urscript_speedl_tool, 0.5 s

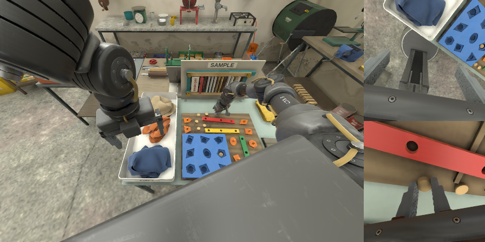R 280 744 611, -7 98 16, -91 0 -41, 23. L -118 309 166, 0 100 0, 93 0 38, 110. Camera 789, 0 81 58, 100 0 0

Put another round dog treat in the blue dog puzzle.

speedl(in_tool([0.196, 0.125, -0.076, -0.01, 0.01, -0.08]), a=5) # right
rq_move(207) # right
speedl(in_tool([0.000, 0.000, 0.000, 0.00, 0.00, 0.00]), a=5) # left
rq_move(0) # left
